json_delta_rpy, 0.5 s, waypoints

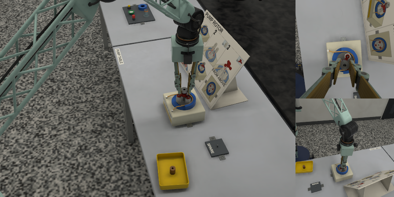R 817 505 145, 0 0 -100, 98 -21 0, 29. Camera 437 -581 1140, 14 72 -68, 97 -22 -3

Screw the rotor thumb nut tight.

{"arm": {"position": {"x": 0.1, "y": -0.2, "z": 1.0}, "grip": 0.24}}
